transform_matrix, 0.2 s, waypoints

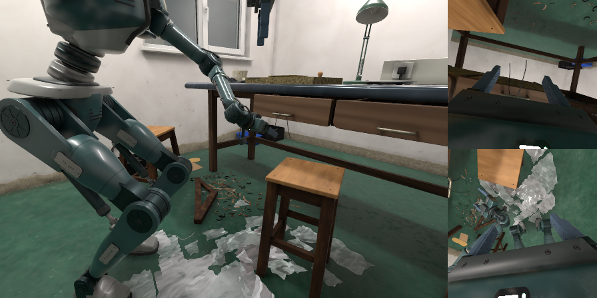R 480 6 885, 0 0 -100, 0 -100 0, 110. L 534 252 560, 62 62 -48, -70 71 0, 88. Camera 439 -648 768, -9 95 -31, 100 10 1
right matrix: 1.000 0.000 0.000 0.480 0.000 -1.000 0.000 0.006 0.000 0.000 -1.000 0.885; gripper: 0.110
left matrix: -0.339 -0.705 0.623 0.534 -0.335 0.710 0.620 0.252 -0.879 0.002 -0.477 0.560; gripper: 0.088

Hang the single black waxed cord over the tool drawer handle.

left matrix: -0.339 -0.706 0.622 0.516 -0.335 0.708 0.621 0.234 -0.879 0.002 -0.476 0.570; gripper: 0.110
